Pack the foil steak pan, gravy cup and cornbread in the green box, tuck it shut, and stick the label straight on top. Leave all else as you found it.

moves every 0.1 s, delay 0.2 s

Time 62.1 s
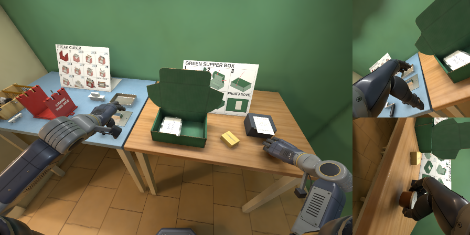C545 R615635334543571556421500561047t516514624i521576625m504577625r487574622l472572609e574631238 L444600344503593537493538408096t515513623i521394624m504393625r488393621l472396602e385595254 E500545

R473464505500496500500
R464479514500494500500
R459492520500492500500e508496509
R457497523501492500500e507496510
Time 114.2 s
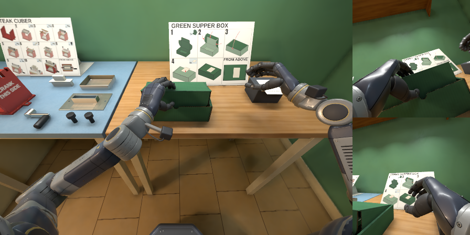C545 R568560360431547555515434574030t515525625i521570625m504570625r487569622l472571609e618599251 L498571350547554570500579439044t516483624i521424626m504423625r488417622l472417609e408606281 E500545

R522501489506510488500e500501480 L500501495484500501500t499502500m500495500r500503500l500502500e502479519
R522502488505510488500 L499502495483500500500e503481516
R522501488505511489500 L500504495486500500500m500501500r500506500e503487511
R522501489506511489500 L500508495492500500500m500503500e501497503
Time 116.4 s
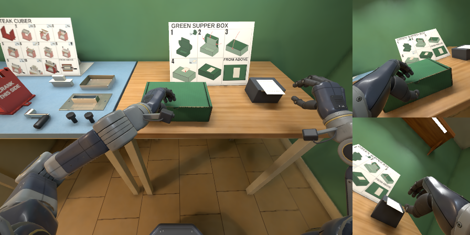C545 R605567350500547588501412547028t515526624i521569625m504568625r487569622l472571609e604615232 L497577342547576544500550414041t515482625i521425626m504426625r487428621l473423609e408596291 E500545

R499508507 L457483506511501507500i500502499e467498465
R499504503 L455485509512501508500t500492499i500505499m500502500e470502460
L454486509512501508500t500498500i500501500m500501500e474504456
L454487509512502507500i500499500e479503455
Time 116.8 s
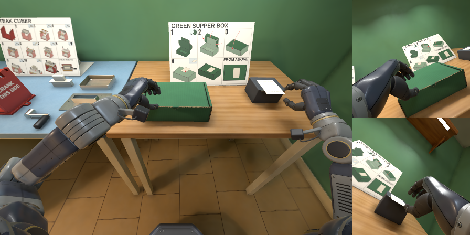C545 R605573355501547588500412547028t515526624i521569625m504568625r487569622l472571609e602617234 L483567342541574554494561421030t515477625i521432625m504431625r487431621l473429609e396591282 E500545

L456487509512502507500e481501457
L458487509511501507500
L463488508510501506500
L472491506507501505500
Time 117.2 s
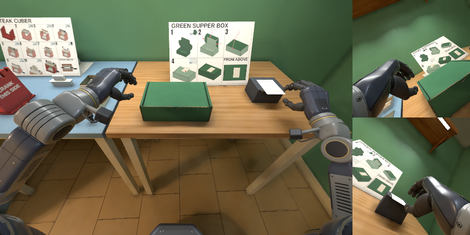C545 R605574355501547588500412547028t515526624i521569625m504568625r487569622l472571609e602617234 L462561347534567566484573433027t515474624i521432625m504432625r487431621l473429609e386592263 E500545

L481495503505500503500
L490497501
hold
hold
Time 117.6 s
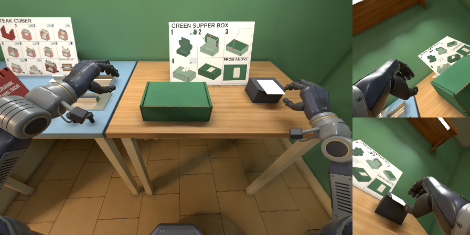C545 R605573355501547588500412547028t515526624i521569625m504568625r487569622l472571609e602617234 L449557350529562573477578442027t515474625i521432625m504432625r487431621l473429609e383590252 E500545

hold
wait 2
L502500499
R501499499
hold
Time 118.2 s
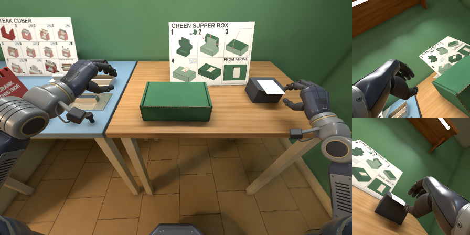C545 R605573355501547588500412547028t515526624i521569625m504568625r487569622l472571609e602617234 L449556350529562573478579443027t515474625i521432625m504432625r487431621l473429609e383590252 E500545

hold
hold
R500507505t500502500m500499500r500497500l500497500
R500513512t501510498i500495499m500497499
R500514515t500502500i500499500m500499500
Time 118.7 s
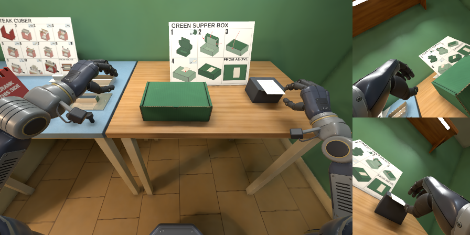C545 R605574356501547588500412547028t515526624i521569625m504568625r487569622l472571609e602617235 L449556350529562573478579443027t515474625i521432625m504432625r487431621l473429609e383591252 E500545

R500513515t501510497i500495499m500497499
R500509514t499497501i500499501m500499500
R500504514501499500500t500503500i500499500
R501501513t500508498i499496499m500498499
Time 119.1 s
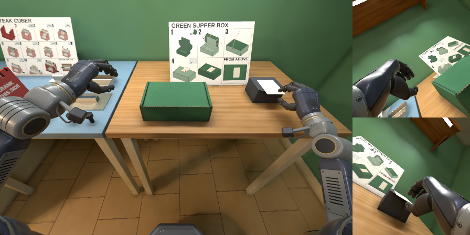C545 R605579362501548588500412548020t515532623i521566625m504566625r487567622l472568609e602617237 L449556350529562573478579443027t515474625i521432625m504432625r487431621l473429609e383591252 E500545

R500500511t500496500i500501500m500500501
R500499506t500494502m500500501
R500500501t499491502
hold
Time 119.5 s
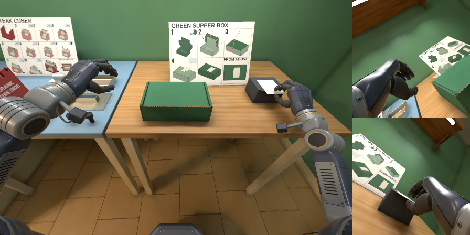C545 R605581368500547588500412547012t516537622i521563624m504564624r487566622l472568609e605615241 L449556350529562573478579443027t515474625i521432625m504432625r487431621l473429609e383591252 E500545

Rt500499500
Rt500505500i500497500m500495500r500496500l500496500
Ri500496500m500494500r500495500l500495500
Rt500505500i500496500m500494500r500495500l500495500
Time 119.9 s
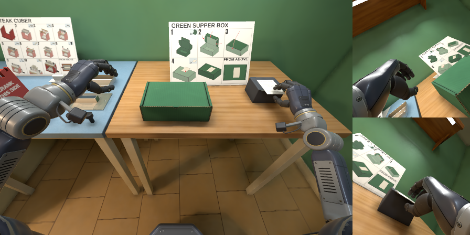C545 R605581368500547588500412547022t515528624i521566625m504565626r487566622l472568609e605615242 L449556350529562573478579443027t515474625i521432625m504432625r487431621l473429609e383591252 E500545

Rt500505500i500496500m500494500r500495500l500495500
Rt500504500i500496500m500494500r500495500l500495500
Rt500504500i500496500m500494499r500495500l500495500
Rt500505500i500495500m500494499r500495500l500495500
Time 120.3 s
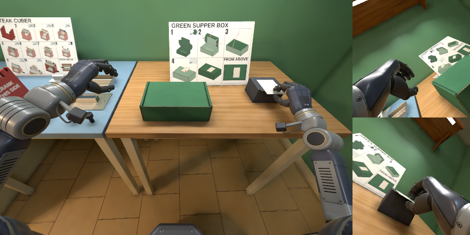C545 R605581368500547588500412547009t515535624i521560625m504557626r487560622l472561609e605615242 L449556350529562573478579443027t515474625i521432625m504432625r487431621l473429609e383591252 E500545

Ri500495500m500499499r500495500l500495500
Ri500495500r500495500l500495500
Rt500500499i500495500
Rt500505498i500499499m500497499r500496500l500496500
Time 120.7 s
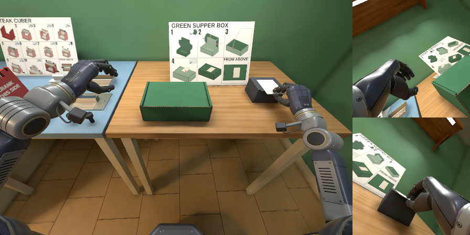C545 R605581368500547588500412547001t515538625i521555625m504554626r487553622l472555609e605615242 L449556350529562573478579443027t515474625i521432625m504432625r487431621l473429609e383591252 E500545

Rt501510497i499497498m500496499r501498499
Rt501514496i499496498m500496499r501497499
R500498499i499495498
R500490493m500495498
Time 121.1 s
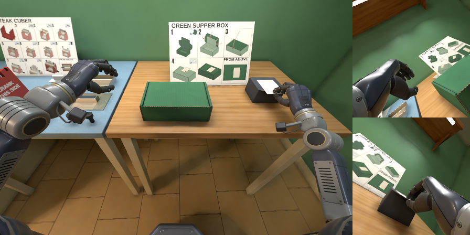C545 R605581368500547588500412547000t515539624i521554625m504554625r487552622l472551609e605615242 L449556350529562573478579443027t515474625i521432625m504432625r487431621l473429609e383591252 E500545

R500480487
R500467484i500494498m500495498
R499459487
R492458490
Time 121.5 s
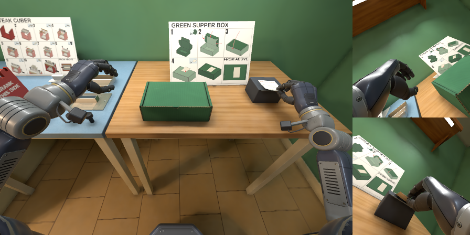C545 R605575365500547588500412547000t515542624i520554625m504553625r488549621l472550609e605615241 L449556350529562573478579443027t515474625i521432625m504432625r487431621l473429609e383591252 E500545

R482462491
R467473494499500500500
R455485496e491503524
R449493498499501500500e485507526
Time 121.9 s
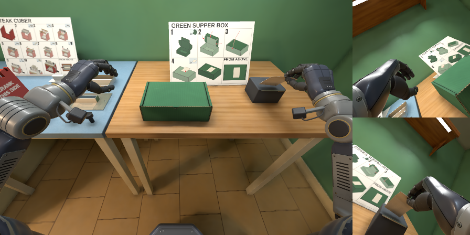C545 R600558361500547588500412547000t515542624i521554625m504553625r488549621l472550609e608612248 L449556350529562573478579443027t515474625i521432625m504432625r487431621l473429609e383591252 E500545

R447496499e482508528
R447497499
R447498499499500500500
R447498499
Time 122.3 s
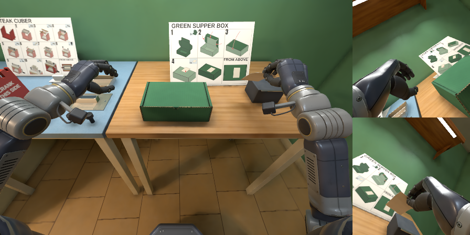C545 R577555360500549587501413549000t515542624i521554625m504553625r488549621l472550609e602615259 L449557350529562573478579443027t515474625i521432625m504432625r487431621l473429609e383591252 E500545

R447498499499500499500e482496533
R447498500t501508497e482493534
R448498500499500500500e478491536
R448498500e475490536
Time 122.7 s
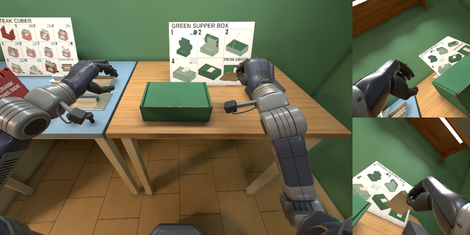C545 R553555360501550586500414550000t515542624i521554625m504552625r488549621l472550609e593615273 L449557350529562573478579443027t515474625i521432625m504432625r487431621l473429609e383591252 E500545

R447498499499500500500e473487534
R447498499e470486532
R448498499499500500500e467485530
R450498499e466485526
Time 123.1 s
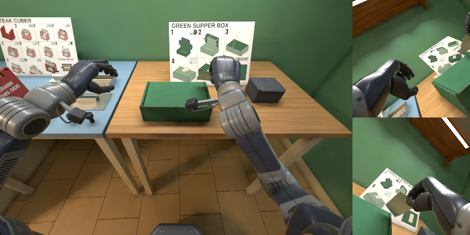C545 R530554360501552586501414552000t515542624i521553625m504552625r488549621l472550609e582610289 L449557350529562573478579443027t515474625i521432625m504432625r487431621l473429609e383591252 E500545

R455498499499499499500t500509497m501495497e468486520
R466499499e475489514
R478499499e482492508
R490499499e492496504
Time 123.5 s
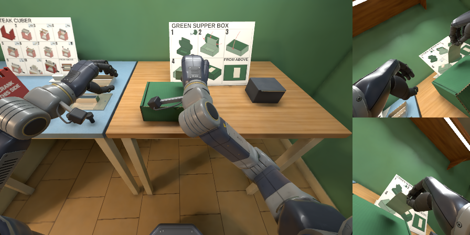C545 R509554360500553585500415553000t515542624i521553625m504552625r488549621l472550609e568604300 L449557350529562573478579443027t515474625i521432625m504432625r487431621l473429609e383591252 E500545

R498499499500500501500
hold
hold
hold
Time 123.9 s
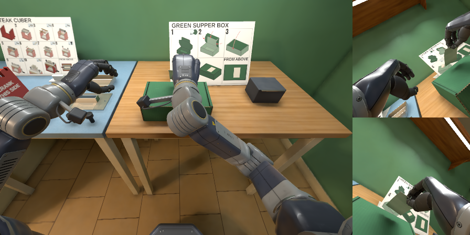C545 R504553360500553585500415553000t515542624i521553625m504552625r488549621l472550609e563601303 L449556350529562573478579443027t515474625i521432625m504432625r487431621l473429609e383591252 E500545

hold
R502500499
hold
R502500499
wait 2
R501510497t500506498i500495498m500497498 L510500506499506500500t500501500i500499500m500499500r500499500l500499500
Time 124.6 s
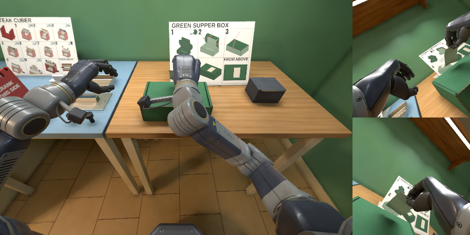C545 R505554360500553585500415553000t515542624i521553625m504552625r488549621l472550609e563602302 L449556350529562573478579443027t515474625i521432625m504432625r487431621l473429609e383591252 E500545

R501521495t500502499i500498499m500499499 L519502513497512499500e495481514
R502527494t500499500i500501500m500501500r500501500l500501500 L525503518496515499500t500501500m500499500
R501527493t500498500i500503500m500502500r500503500l500503500 L527503520495516498500
R501525494t500497500i500504500m500503500r500504500l500504500 L528503520495516498500
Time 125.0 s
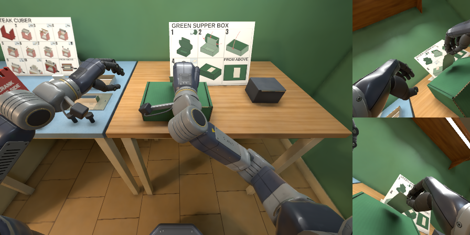C545 R505560359500553585500415553000t515541624i521553625m504552625r488549621l472550609e564605299 L455558354538564567471577443029t515475625i521431625m504431625r487431621l473429609e382587255 E500545

R501521495t500495500i500505500m500505500r500505500l500505500e507512486 L528503520496516498500
R501517495t500491500i500506500m500508500r500511500l500509500 L528502521496516498500
R501513496t500491500r500509500l500507500 L528503521495517498500
R501508497t500492500r500507500l500507500 L529503520495517498500
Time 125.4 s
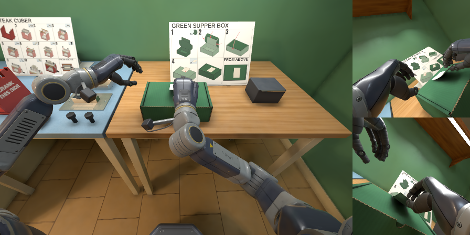C545 R505571357500553585500415553005t515537624i521558625m504557625r488554621l472555609e567613292 L467559363555567550460574446029t515475625i521431625m504431625r487431621l473428609e385582269 E500545

Rt500495500l500505500 L529503520496516497500
R501499499 L529503521496516498500
L528504520496516498500
Rt500500501 L523503516496513498500e528491528
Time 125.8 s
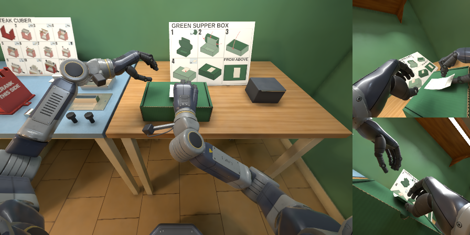C545 R505574356500553585500415553019t515528624i521562625m504562625r488562621l472564609e568615289 L480561372568567529449572452029t515475625i521431625m504431625r487431621l473428609e396584286 E500545

Rt500501500 L517501511497509499500e521490520
Rt500502500 L509500505499505500500e512494511
Rt500503500 L503500501500501500500
hold
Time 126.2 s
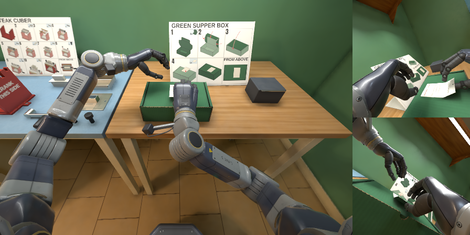C545 R505574356500553585500415553019t515528624i521562625m504562625r488562621l472565609e568615289 L489562378573567512442571459029t515475625i521431625m504431625r487431621l473428609e408581299 E500545

Rt499502500 L500499499
L502500499
Rt499501500 L511504500
L522509501
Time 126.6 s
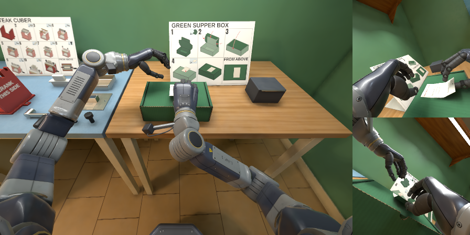C545 R505573356500553585500415553016t515531624i521562625m504562625r488562621l472565609e568615289 L489562378573567513442571459029t515475625i521431625m504431625r487431621l473428609e409580300 E500545

Rt500501500 L532513502
L535515503
L528515502e514505506
L518514501e509504503
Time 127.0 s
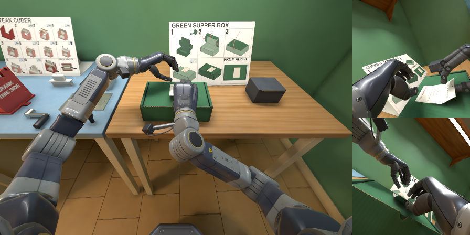C545 R505573356500553585500415553015t515532624i521562625m504562625r488562621l472565609e568615289 L500567380573567512442570459029t515475625i521431625m504431625r487431621l473428609e414582302 E500545

L508513500e506506500
L503512499e503506499
Le502505499
Rt499499500 L500502498
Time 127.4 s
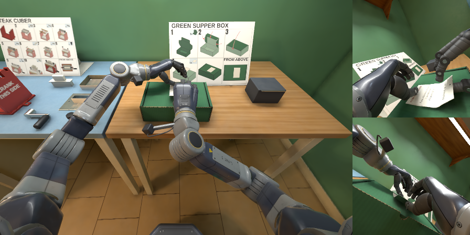C545 R505574356500553585500415553015t515532624i521562625m504562625r488562621l472565609e568615289 L507574380573567512442571459029t515475624i521431625m504431625r487431621l473428609e418585303 E500545

L501501495t499504500
L501501490
L501501487t500506501
L500500487t500507501
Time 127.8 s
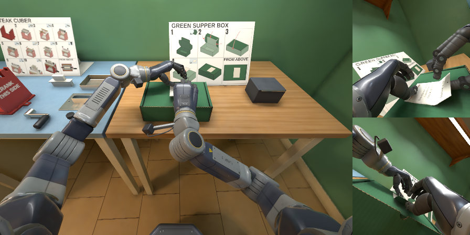C545 R505574356500553585500415553016t515531624i521562625m504562625r488562621l472565609e568615289 L507574379573567513443571459026t515472623i521431625m504431625r487431621l473428609e418587302 E500545

L500500488
L500501488t500508501
L500501488e493502495
L501501487t501508502e493501495
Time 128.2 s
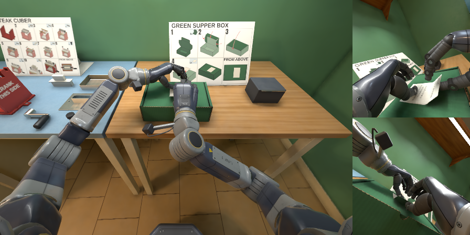C545 R505573356500553585500415553016t514531624i521562625m504562625r488562621l472565609e568615289 L507574374573567513443571459027t515473623i521431625m504431625r487431621l473428609e415588300 E500545

Rt500501500 L501501487t501509502
Rt501501500 L500501487
L501501487
R500499498 L501501488t501510501
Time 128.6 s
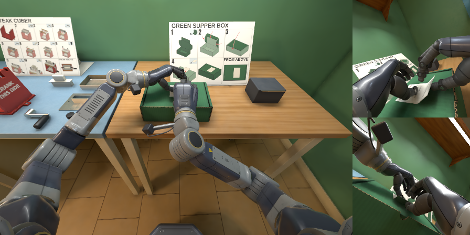C545 R505574356500553585500415553016t514531625i521562625m504562625r488562621l472565609e568615289 L507574370573567513443571459027t515474624i521431625m504431625r487431621l473428609e412589298 E500545

R500499493 L501502492t501509501
R500499486 Lt501509501
R500498482
R499496478t500502499 L500502498t497508501
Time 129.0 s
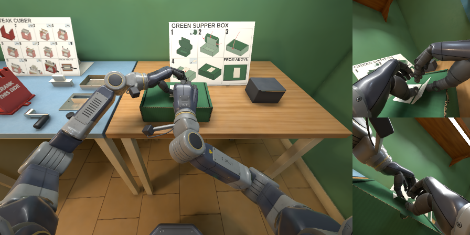C545 R505574355500553585500415553017t515530625i521562625m504562625r488562621l472565609e568616288 L507574366573567513443571459029t517475624i521431625m504431625r487431621l473428609e410590295 E500545

R499493473 L500502495t494508501
R500490470t500503498e493499503 L500502491t493508501
R500490473t500504498e493497505 L500502490t492508501
R500491479t500506498 L500503489t492508501
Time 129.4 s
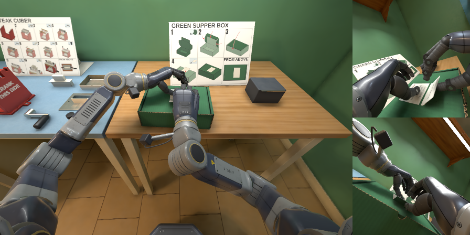C545 R505572345500553585500415553018t515529625i521562625m504562625r488562621l472565609e566617286 L507574365573567512443571459030t519476625i521431625m504431625r487431621l473428609e410591295 E500545

R500494487 L500503490t491508500
R500496493t500508498 L500503490
L501503489t493509500e495501495
L500502489e494500495
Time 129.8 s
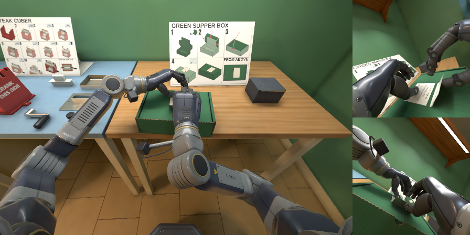C545 R505570339500553585500415553019t515528625i521562625m504562625r488562621l472565609e564617288 L507574360573567513443571459028t515474624i521431625m504431625r487431621l473428609e407592293 E500545

Rt500506499 L500502492t497511501
Lt500511501
Rt499505499 Lt501512502
Lt503512502
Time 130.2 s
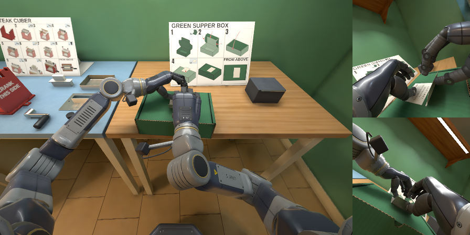C545 R505570339500553585500415553015t515532624i521562625m504562625r488562621l472565609e564617288 L507574357573567513443571459027t510474623i521431625m504431625r487431621l473428609e405592291 E500545

R501497499t499499499i500505500m500505500r500505500l500504500 L501500498t503518501i500495500m500495500r500495500l500495500
R501487499t499488500i500514501m500513501r500513500l500512500 L501490498t505528500i500487500m500487500r500487500l500488500
R503476498t499477499i500521500m500515500r500521500l499520500 L498479498t504532499i500486500m500486500r500487500l500486500
R516472499499497499500t500477499i500517500m500516500l500516500 L486474494501495501500t503526497m500490500r500490500
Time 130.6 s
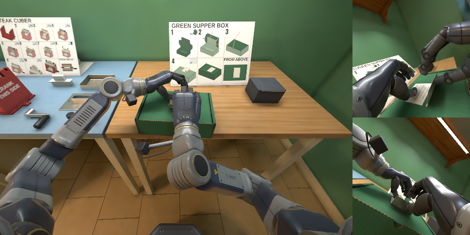C545 R505569339500553585500415553020t515530624i521564625m504565625r488565621l472567609e563617288 L507573357573567513443571459035t512478624i521428625m504428625r487428621l473426610e405591291 E500545

R532475501497493499500t500480499m500511500r500510500e521492505 L473473490503490501500t501507499e472480484
R544483500497490500500t501488499l501503500e538501490 L464479486504487502500t500490501
R550492500497489499500e546509475 L459488485504485503500t499485501
R552495500497489499500l500501500e545511467 L457492485505484503500t499488501
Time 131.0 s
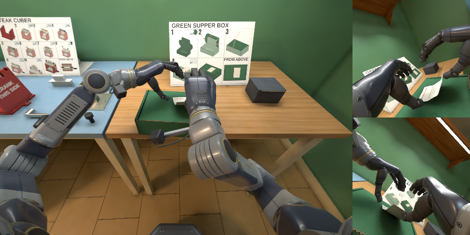C545 R514558339494555583495417555063t515505623i521584625m504583625r488584621l472586609e565612293 L498562355570567522446571455074t516505623i521416625m504416625r487416622l473413609e399584289 E500545

R551496500496489500500t500501501e542508465 L457493485505484502500
R550496501496488500500t500503501 L458493485504485502500
R549496501497488500500t500505501 L458494486504485503500
R548496501497489500500t500505501 L458493486504484503500
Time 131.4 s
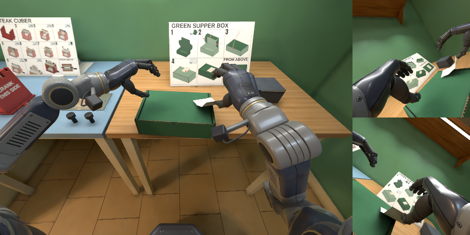C545 R536556340482560578485420558067t515502623i521584625m504584625r488585621l472587609e585615281 L478559349560567543456573448060t515491624i521416625m504416625r487415621l473413609e384579271 E500545

R545496500496490500500t500505501 L457493485504484503500
R535496500497491500500 L458493486504485503500e493501458
R524498500498494500500t500503500 L460493487504486502500e497501462
R512499499499497500500 L469495490503489502500e499502471
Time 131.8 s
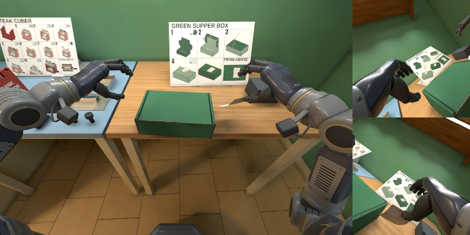C545 R556554341470563571475423559061t515508624i521584625m504584625r488585621l472587609e597615269 L458556344544566560466575443060t515491625i521416625m504416625r487415621l473413609e378578252 E500545

Rt499502500 L479497493502492502500e500503481
R500500500 L488498496501495501500e501502491
Le500501497
R500500499
